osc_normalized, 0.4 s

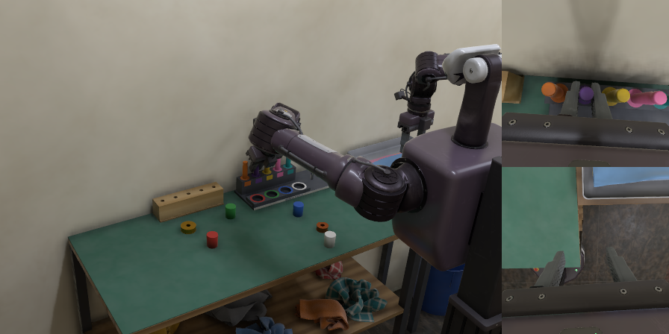R 469 -250 191, 0 0 -100, 12 -99 0, 60. L 715 171 92, 57 3 -82, 5 -100 0, 16. Base. Camera -765 1017 1038, 76 -43 -49, -47 -88 4

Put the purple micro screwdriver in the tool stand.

[0.000, 0.000, 0.000, 0.000, 0.000, 0.000, -0.08, 0.000, -0.003, 0.000, 0.000, -0.003, 0.000, 0.49, 0.000, 0.000, 0.000]
